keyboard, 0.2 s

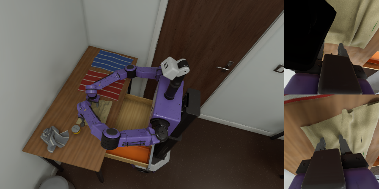R -222 1223 708, 1 100 0, 98 -1 -21, 46. L -250 1197 549, -5 100 1, 98 5 -20, 47. Base. Camera 1365, 11 82 56, 99 -14 0

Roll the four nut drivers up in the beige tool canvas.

R> a4 r5 w1
